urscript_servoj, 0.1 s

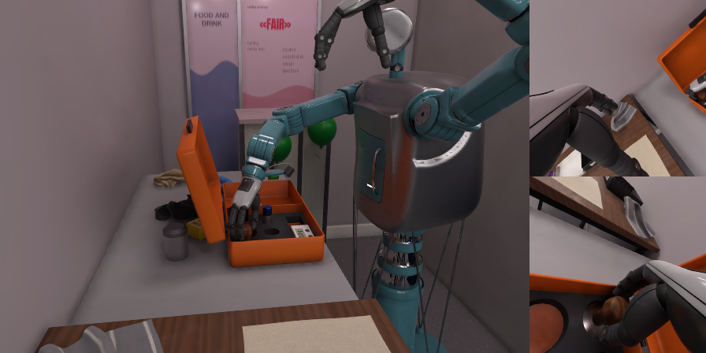R joints 85 -8 -90 61 63 -51 24, 538 172 884, 0 0 -100, 62 78 0, 50, tips 15 14 124, 21 79 125, 4 79 125. L joints 24 120 26 94 118 -90 16, 373 428 1315, 0 0 -100, -100 0 0, 96, tips 15 12 123, 21 -106 124, 4 -106 125. Torso joints 277. Base. Camera 626 1099 1340, -14 -94 -31, -99 15 0
servoj([1.4905, -0.1435, -1.5689, 1.0618, 1.1051, -0.8820, 0.4113]) # right
rq_move(123) # right
set_thumb([0.015, 0.014, 0.124]) # right
set_index([0.021, 0.079, 0.125]) # right
set_middle([0.004, 0.079, 0.125]) # right
servoj([0.4255, 2.0893, 0.4508, 1.6433, 2.0519, -1.5651, 0.2811]) # left
rq_move(0) # left
set_thumb([0.015, 0.012, 0.123]) # left
set_index([0.021, -0.106, 0.124]) # left
set_middle([0.004, -0.106, 0.125]) # left
set_torso([0.277])
set_base([0.000, 0.000, 0.0000])

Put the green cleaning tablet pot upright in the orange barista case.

servoj([1.5235, -0.1357, -1.5440, 1.0892, 1.1214, -0.9204, 0.4159]) # right
rq_move(122) # right
